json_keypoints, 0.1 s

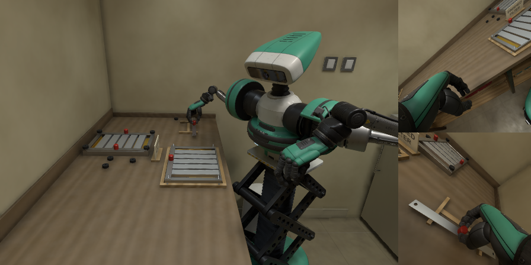R 116 -572 48, 1 -1 -100, 87 -49 1, 14, tips 13 31 124, 23 59 125, 6 61 126, -10 43 56, -22 42 51. L 327 310 195, -1 0 -100, -88 48 1, 16, tips 15 -31 125, 23 -61 126, 7 -62 126, -10 -40 66, -21 -39 59. Base. Camera 855 682 573, -49 -79 -38, -86 52 3
{"right": {"points": [114.6, -569.9, 168.3, 100.9, -563.3, 48.1, 130.2, -579.7, 48.6], "thumb": [13.5, 31.3, 124.1], "index": [23.3, 58.6, 125.2], "middle": [5.7, 61.2, 125.8], "ring": [-9.9, 42.6, 55.8], "little": [-21.9, 41.7, 51.0]}, "left": {"points": [328.3, 309.9, 314.5, 311.5, 318.4, 194.7, 342.7, 301.4, 194.4], "thumb": [15.5, -31.2, 124.8], "index": [23.3, -61.5, 125.7], "middle": [6.7, -62.0, 125.6], "ring": [-10.0, -40.1, 65.8], "little": [-21.5, -39.2, 59.1]}, "base": [0.0, 0.0, 0.000]}

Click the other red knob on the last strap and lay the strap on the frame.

{"right": {"points": [116.7, -570.5, 166.1, 108.7, -566.5, 46.0, 126.3, -576.3, 46.2], "thumb": [15.1, 48.7, 118.3], "index": [21.8, 50.4, 122.2], "middle": [5.6, 52.3, 122.9], "ring": [-10.0, 42.9, 55.5], "little": [-21.5, 41.8, 51.1]}, "left": {"points": [328.6, 309.6, 314.5, 311.7, 318.1, 194.7, 343.0, 301.1, 194.3], "thumb": [15.3, -31.4, 125.0], "middle": [6.7, -62.0, 125.7], "ring": [-10.0, -40.0, 65.9], "little": [-21.2, -39.2, 58.5]}, "base": [0.0, -0.1, 0.000]}
